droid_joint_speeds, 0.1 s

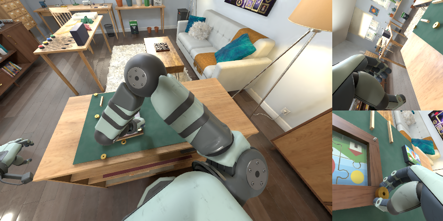R joints 126 -14 46 107 70 -14 74, 440 -81 57, 0 0 -100, 52 -85 0, 19, tips 14 23 105, 20 54 105, 5 54 105, -9 36 46. L joints 161 51 -4 125 2 24 -66, 523 329 158, 41 10 -91, -89 27 -37, 47, tips 12 -10 104, 17 -69 105, 3 -69 105, -11 -69 102. Torso joints 674. Base. Head -34 52. Camera 116 -38 600, 51 -34 -79, -56 -83 0

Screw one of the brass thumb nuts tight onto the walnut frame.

[-0.26, -0.28, -0.24, -0.94, 0.29, -1.11, 0.62, 0.95, 0.003, -0.031, 0.007, 0.001, 0.013, 0.002, 0.001, 0.015, 0.006, 0.000, 0.000, 0.000, 0.00, 0.01, -0.01, 0.01, -0.01, 0.01, -0.02, 0.41, 0.000, 0.000, 0.000, 0.000, 0.000, 0.000, 0.000, 0.000, 0.000, 0.000, 0.000, 0.000, 0.005, 0.000, 0.000, 0.00, 0.00, 0.00]
